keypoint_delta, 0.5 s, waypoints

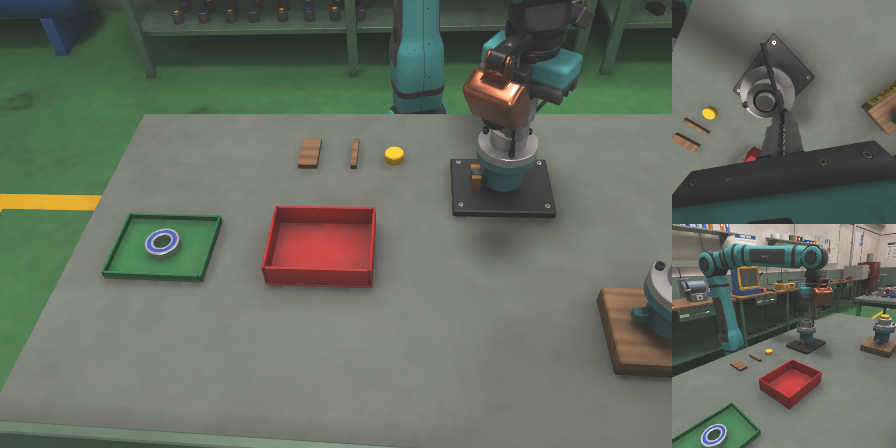R 208 517 646, -1 100 -1, 76 0 -65, 4. Camera 662, -5 73 68, 100 7 0

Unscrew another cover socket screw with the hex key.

R502501494525500507475500501
